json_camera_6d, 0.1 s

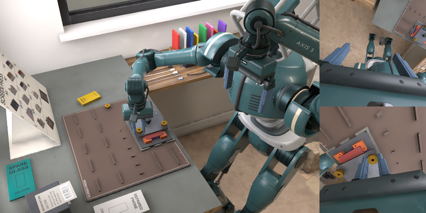R -81 90 1263, 2 77 64, -99 11 -11, 24. L 215 -29 815, 2 77 64, -56 -52 65, 110. Base. Camera 936, -2 -77 -64
{"right": {"position": [-0.081, 0.090, 1.263], "rotation": [0.159, 0.628, -0.762, -0.987, 0.113, -0.112], "gripper": 0.024}, "left": {"position": [0.215, -0.029, 0.815], "rotation": [-0.831, 0.364, -0.420, -0.556, -0.522, 0.647], "gripper": 0.110}, "base": [0.000, 0.000, 0.000]}

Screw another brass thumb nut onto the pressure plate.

{"right": {"position": [-0.081, 0.091, 1.264], "rotation": [0.554, 0.524, -0.647, -0.833, 0.363, -0.419], "gripper": 0.039}, "left": {"position": [0.215, -0.029, 0.815], "rotation": [-0.831, 0.364, -0.420, -0.556, -0.522, 0.647], "gripper": 0.110}, "base": [0.000, 0.000, 0.000]}
